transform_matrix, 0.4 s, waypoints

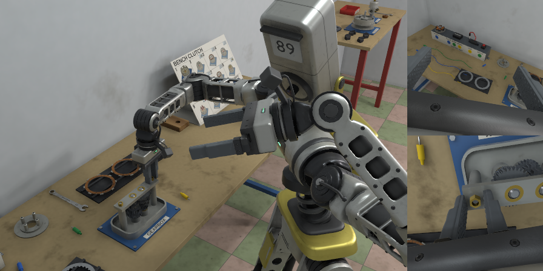R 430 -215 127, 0 0 -100, 64 77 0, 23. L 344 260 570, 90 -31 -29, -36 -93 -11, 110. Base. Camera 453 856 956, -15 -83 -54, -98 18 -1
right matrix: -0.769 0.639 0.001 0.430 0.639 0.769 0.000 -0.215 -0.001 0.000 -1.000 0.127; gripper: 0.023
left matrix: 0.236 -0.356 0.904 0.344 -0.200 -0.928 -0.314 0.260 0.951 -0.107 -0.291 0.570; gripper: 0.110
base: 0.000 0.000 0.000

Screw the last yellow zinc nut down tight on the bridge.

right matrix: -0.990 -0.141 0.002 0.430 -0.141 0.990 0.003 -0.215 -0.002 0.003 -1.000 0.127; gripper: 0.000
left matrix: 0.236 -0.356 0.904 0.345 -0.200 -0.928 -0.314 0.260 0.951 -0.107 -0.291 0.570
